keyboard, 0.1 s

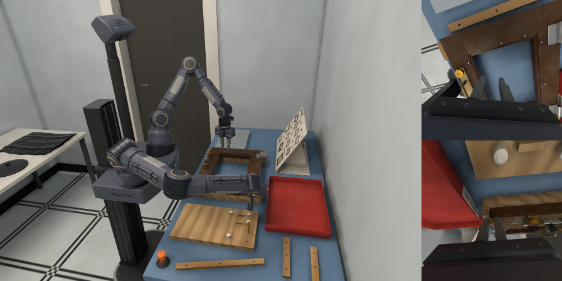R 171 820 1065, 17 71 69, -97 0 24, 12. L 46 755 1422, 0 100 0, 82 0 -57, 31. Base. Camera 907, -2 45 89, 100 5 0

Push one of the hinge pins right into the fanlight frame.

R> w2 x12
